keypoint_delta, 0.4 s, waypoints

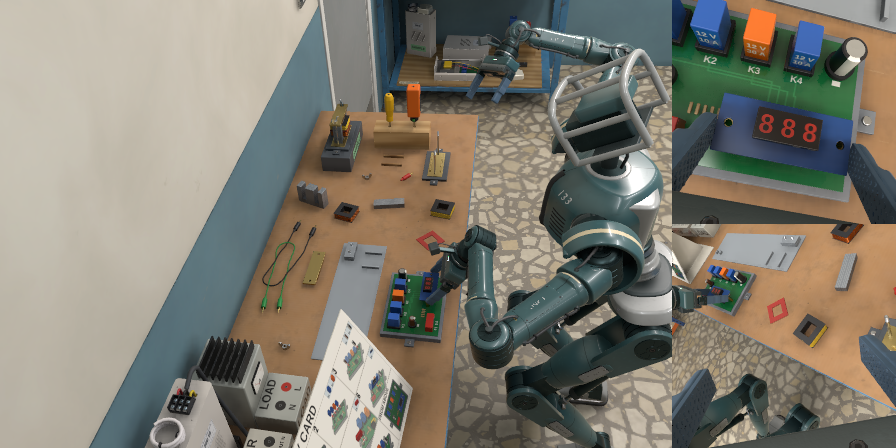R 318 1055 1663, -55 62 -57, -46 34 82, 110. L 119 1305 1170, -53 84 12, 21 0 98, 99. Base. Camera 1357, -7 67 74, 99 11 0

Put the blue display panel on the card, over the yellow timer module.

R500500500 L498495500507502511501502489 B500500500
